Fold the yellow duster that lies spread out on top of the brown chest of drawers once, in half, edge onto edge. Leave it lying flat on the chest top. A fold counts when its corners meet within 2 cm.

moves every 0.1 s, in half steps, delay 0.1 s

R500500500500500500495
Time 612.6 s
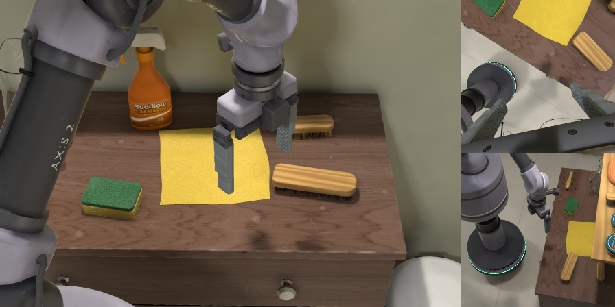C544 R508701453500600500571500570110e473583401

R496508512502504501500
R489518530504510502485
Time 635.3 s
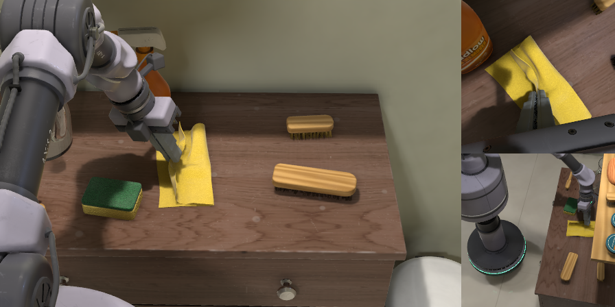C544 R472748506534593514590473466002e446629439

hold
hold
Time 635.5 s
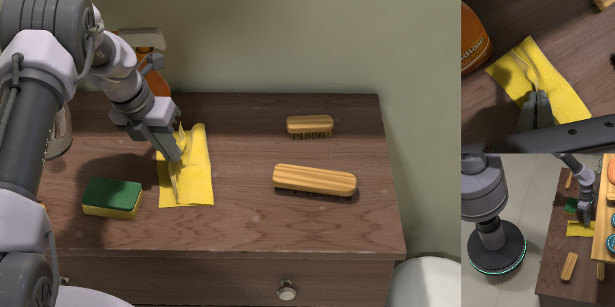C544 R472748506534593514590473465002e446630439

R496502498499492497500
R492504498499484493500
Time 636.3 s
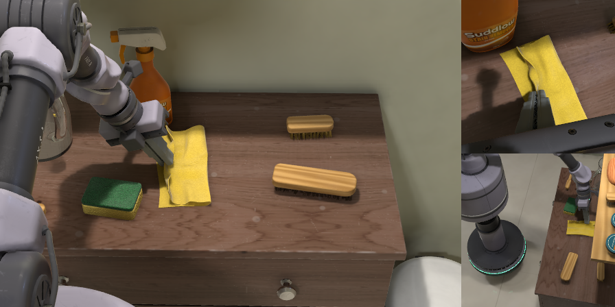C544 R468750506537590522593464491002e443628439

R497502501501492498500
hold
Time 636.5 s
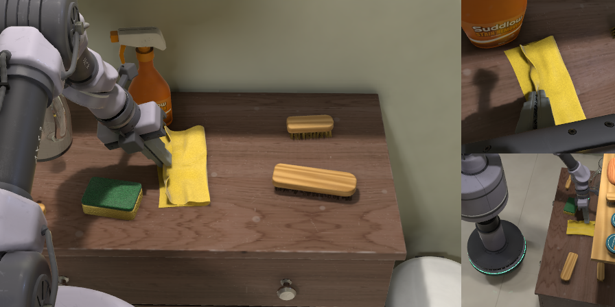C544 R468750506538590524593463495002e442628438

hold
hold
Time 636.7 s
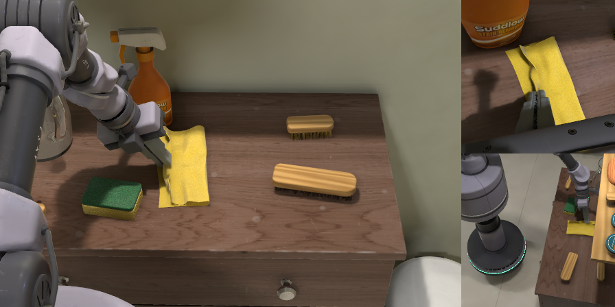C544 R468750506537589525593463495002e442628438

hold
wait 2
R500500500498500499518
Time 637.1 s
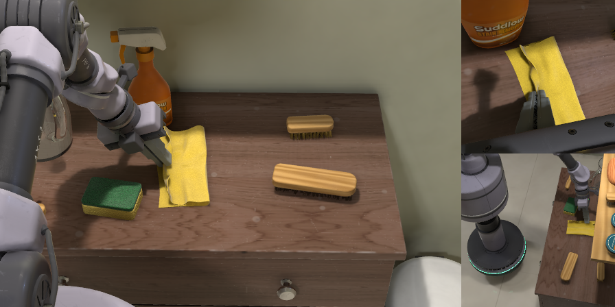C544 R468750506537589524593463495002e442628438

hold
R498500499500500500500
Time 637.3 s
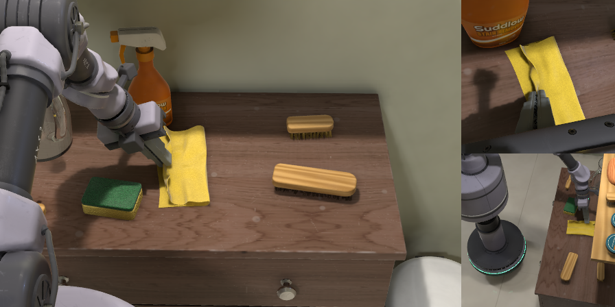C544 R468750506538590524592462495002e442628438

R500500500
hold
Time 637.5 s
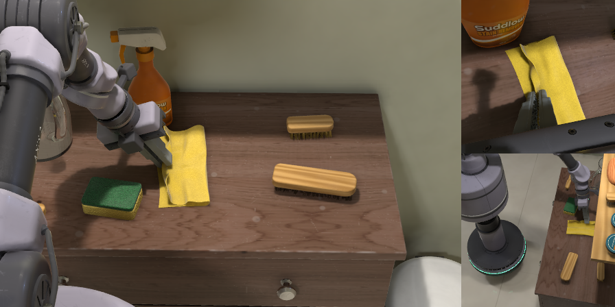C544 R468750506538589524593462495017e442628438

hold
R498496499
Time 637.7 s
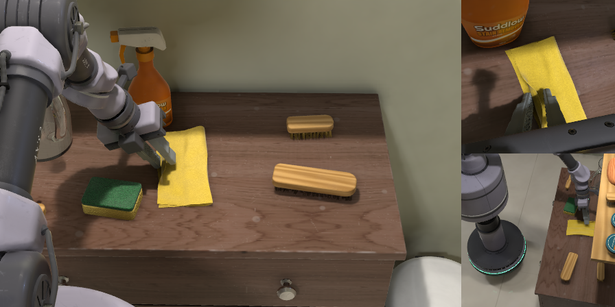C544 R468750506538589524593462495020e442628438

R493488496501500503500
R490478493500496509500
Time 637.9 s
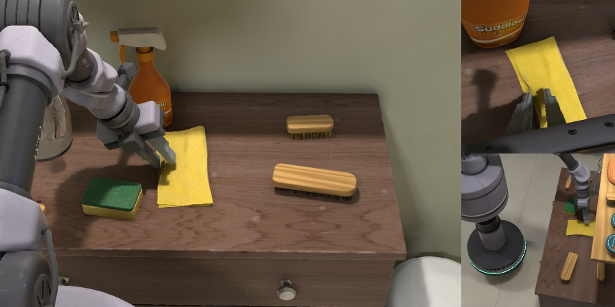C544 R468749506537590524593463495020e442627438

R491464491499494515500
R494458490499492520500
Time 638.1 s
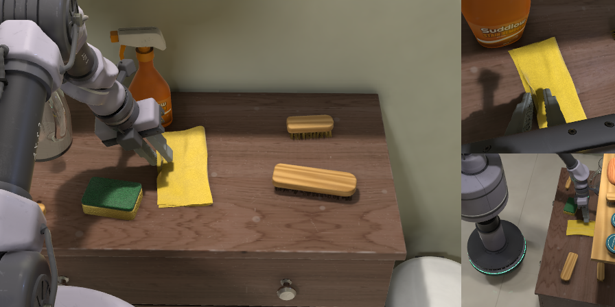C544 R466747505533591525594466497020e443624437

R500458491499492524500
R505466494499494524500
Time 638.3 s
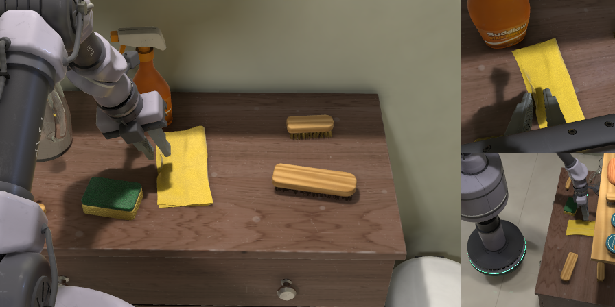C544 R466742504526593525596474500020e445619435

R506478496499494520500
R504488500500496513500
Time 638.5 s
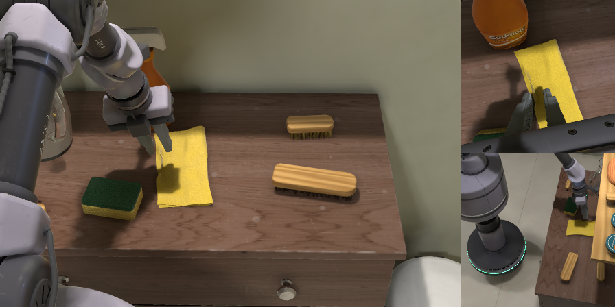C544 R467738503517595526598482502020e449614433

R502494501
hold
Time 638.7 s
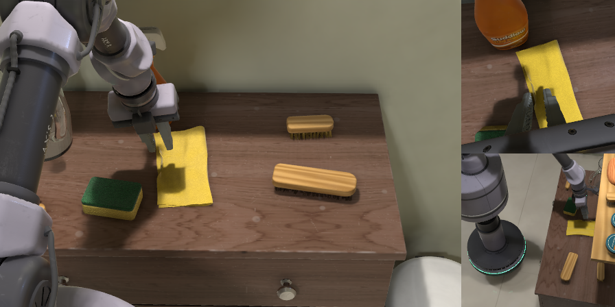C544 R467737503513596526599486503020e451613433

hold
R501512503496498503500
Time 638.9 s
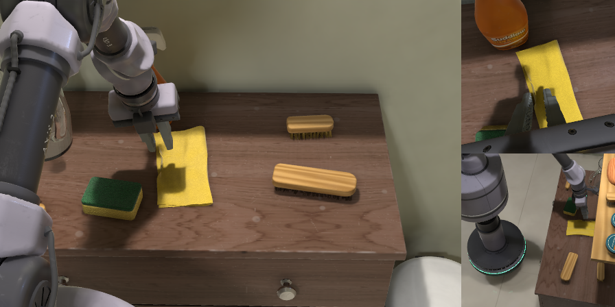C544 R467737503513596526599486503020e452613432

R499522506496496504500
R496530507492494507500
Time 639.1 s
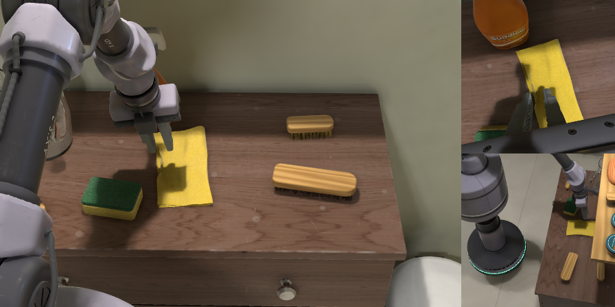C544 R467739504511596525599487504020e452614433

R493534505489494508500
R490536506489496508500
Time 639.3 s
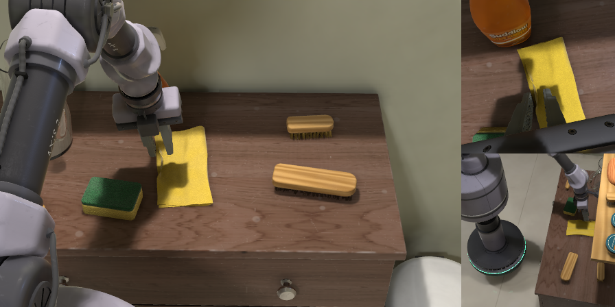C544 R466742504508597521599490507020e453618434

R486534506487500507500
R482532504489500508500
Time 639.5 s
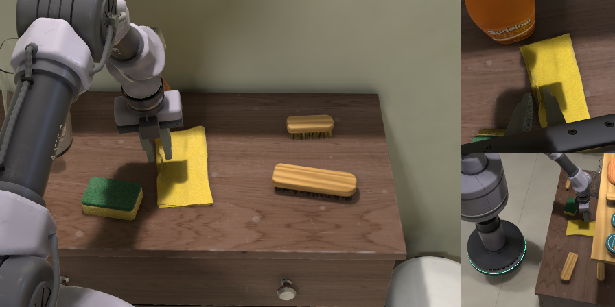C544 R465746505505598517599493508020e453623436

R481530502493500510500
R483524498496500507500
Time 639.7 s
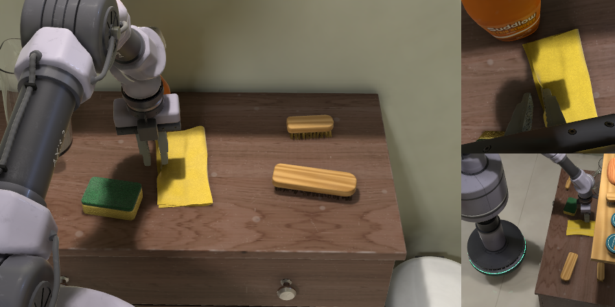C544 R463750505502599513600496509020e453628438

R487516498500500504500
R493514501
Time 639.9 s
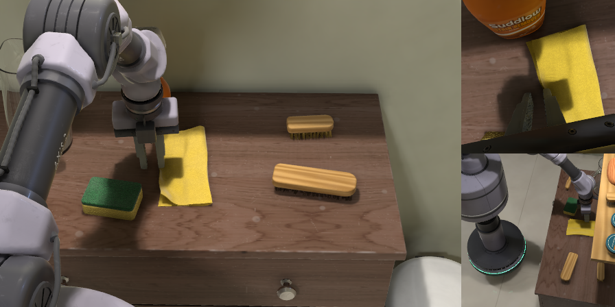C544 R461752505500599512600499508020e453630438

R499504502501500503500
hold
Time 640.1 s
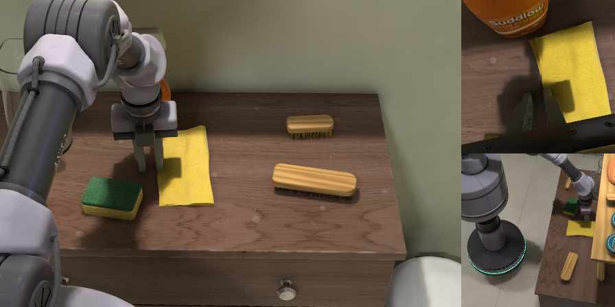C544 R461753505499599512600500508020e453632439

hold
hold
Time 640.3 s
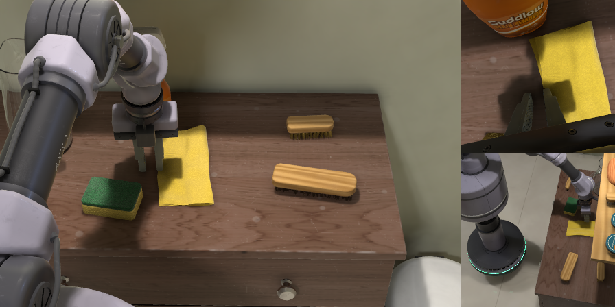C544 R461753505499599512600500508020e454631439

R498486499
R499470497
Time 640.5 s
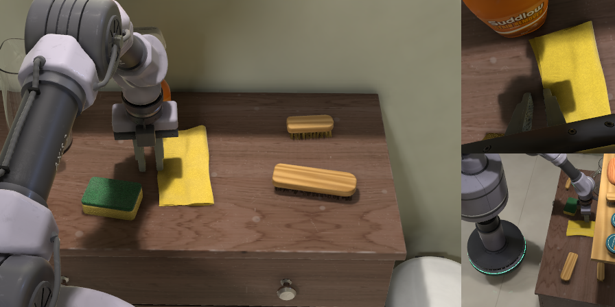C544 R461753505499599512600500508020e454631439

R506450492504500500500
R515436488509500500500
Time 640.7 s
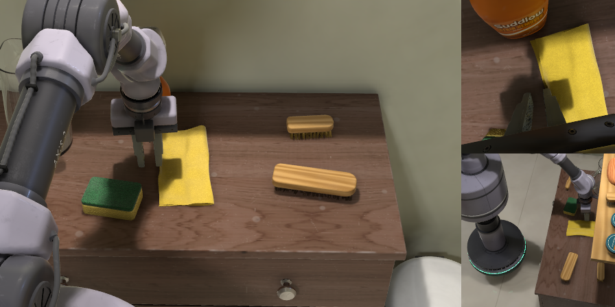C544 R461748505499599513600500508020e454629438

R528430485511500501500
R537432485511500501500
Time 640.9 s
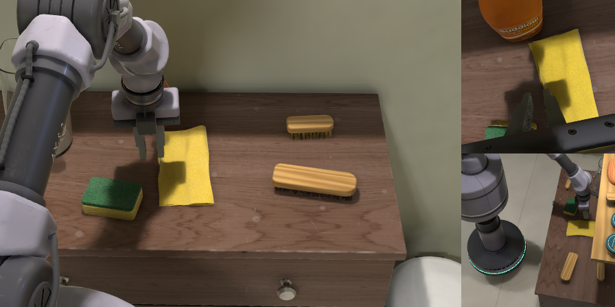C544 R463741503499598517600500508020e454621435

R541436485509500500500
R541440485506500501500
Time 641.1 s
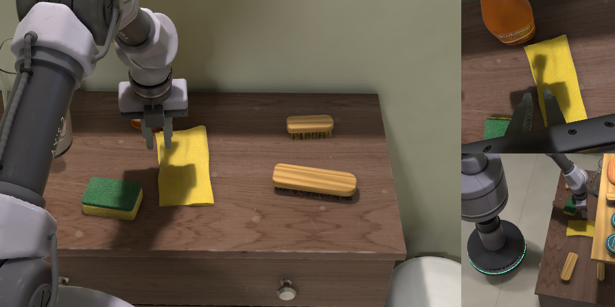C544 R467733502498598522600500508020e457613432

R535452489506500501500
R527468491
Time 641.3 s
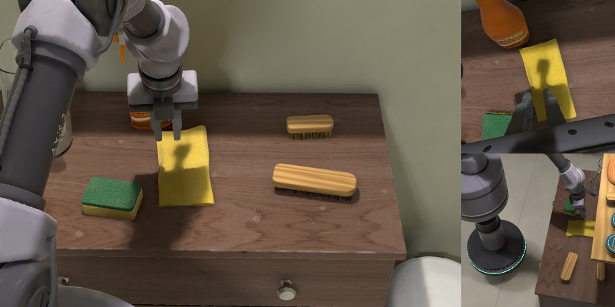C544 R472727500498597524600500508020e459607428

R514484494
R505496498500500500500
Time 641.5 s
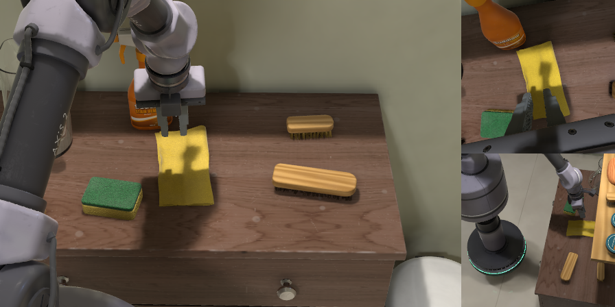C544 R474724499498597526600500508020e460604426

hold
hold
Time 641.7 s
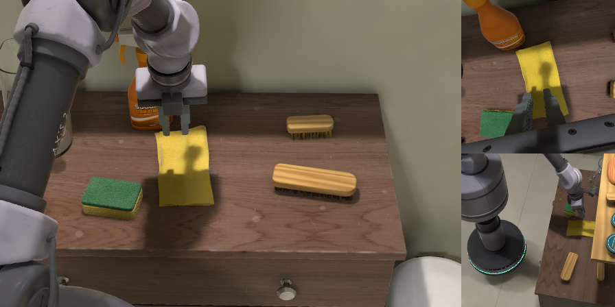C544 R475724499498597526600500509020e461604425

hold
hold
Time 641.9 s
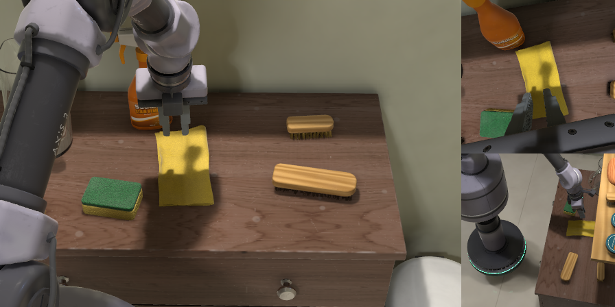C544 R475724499498597526600500509020e461604425

hold
hold
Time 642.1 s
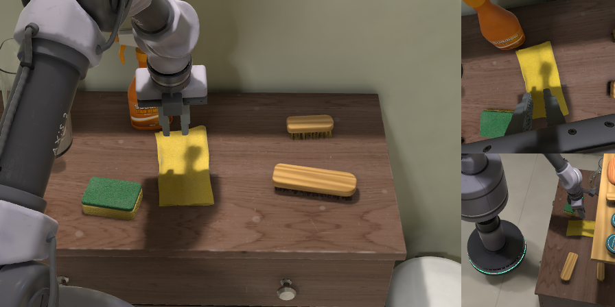C544 R474724499498597526600500509020e461604426

hold
hold
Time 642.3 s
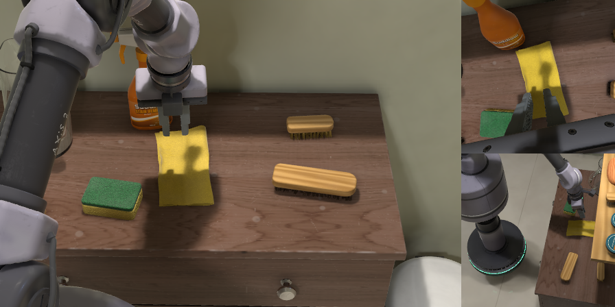C544 R474724499498597526600500509020e461604426

hold
hold
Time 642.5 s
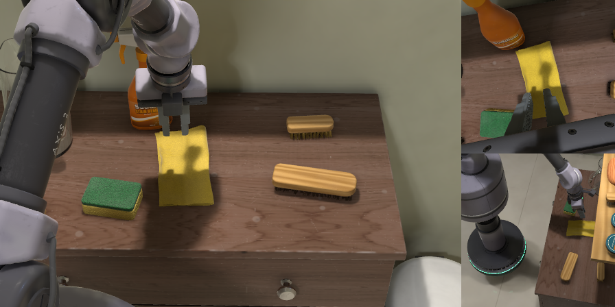C544 R474724499498597526600500509020e461604426

done
